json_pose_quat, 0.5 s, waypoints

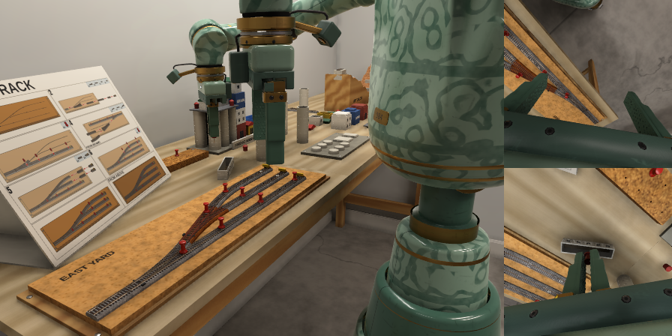R 443 -272 91, 0 0 -100, 15 -99 0, 9. L 384 191 181, 1 0 -100, 0 100 0, 110. Base. Camera 462 708 318, -10 -94 -31, -99 12 -3
{"right": {"position": [0.443, -0.272, 0.091], "rotation": [0.002, -0.997, -0.076, 0.002], "gripper": 0.009}, "left": {"position": [0.384, 0.191, 0.181], "rotation": [0.003, 0.000, 1.000, 0.002], "gripper": 0.110}, "base": [0.000, 0.000, 0.000]}

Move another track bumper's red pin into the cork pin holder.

{"right": {"position": [0.536, -0.337, 0.082], "rotation": [0.000, -0.970, 0.245, 0.001], "gripper": 0.000}}
